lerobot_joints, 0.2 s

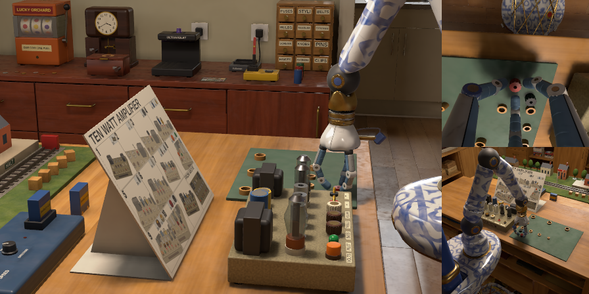R joints 24 18 2 136 -2 26 -84, 349 -117 33, 0 0 -100, 44 90 0, 31, tips 0 -23 147, 20 12 147, -20 12 147. Torso joints 510. Base. Camera 341 1435 594, 17 -94 -30, -98 -18 0
{"j1.pos": 24.1, "j2.pos": 17.8, "j3.pos": 2.3, "j4.pos": 136.5, "j5.pos": -1.9, "j6.pos": 25.7, "j7.pos": -83.9, "grip.pos": 22, "thumb_x.pos": 0.0, "thumb_y.pos": -23.5, "thumb_z.pos": 146.5, "index_x.pos": 20.3, "index_y.pos": 11.6, "index_z.pos": 146.7, "middle_x.pos": -20.2, "middle_y.pos": 11.6, "middle_z.pos": 146.7, "t1.pos": 510.3, "forward.pos": 0.0, "left.pos": 0.0, "turn_left.pos": 0.0}

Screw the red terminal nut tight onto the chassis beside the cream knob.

{"j1.pos": 24.2, "j2.pos": 19.2, "j3.pos": 2.3, "j4.pos": 136.9, "j5.pos": -1.7, "j6.pos": 23.5, "j7.pos": -83.6, "grip.pos": 15, "thumb_x.pos": 0.0, "thumb_y.pos": -18.5, "thumb_z.pos": 146.5, "index_x.pos": 15.3, "index_y.pos": 8.6, "index_z.pos": 146.7, "middle_x.pos": -15.2, "middle_y.pos": 8.6, "middle_z.pos": 146.7, "t1.pos": 510.4, "forward.pos": -0.1, "left.pos": 0.0, "turn_left.pos": 0.0}
